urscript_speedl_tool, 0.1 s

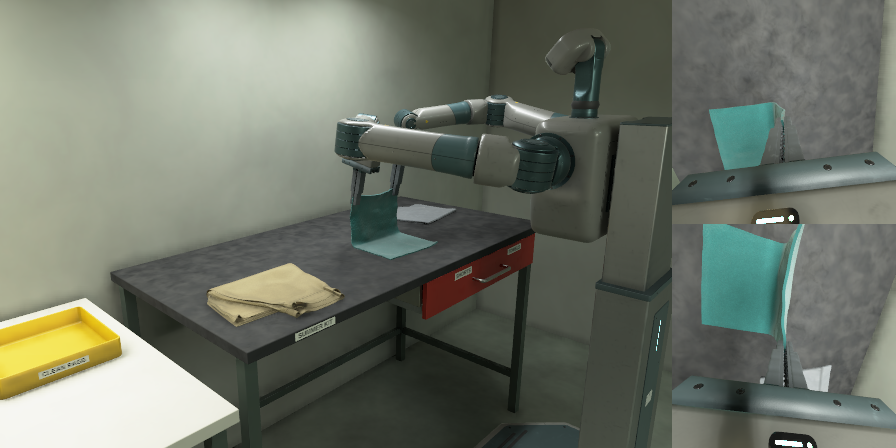R 204 409 1897, -14 98 14, -68 -20 70, 3. L 58 409 1756, -14 98 14, -68 -20 70, 3. Base. Camera 1432, 0 27 96, 100 2 0

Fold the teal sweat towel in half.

speedl(in_tool([0.005, -0.133, 0.030, -0.21, 0.02, 0.05]), a=5) # right
rq_move(254) # right
speedl(in_tool([0.003, -0.122, 0.044, -0.27, -0.03, 0.08]), a=5) # left
rq_move(255) # left
set_base([0.000, 0.000, 0.00])
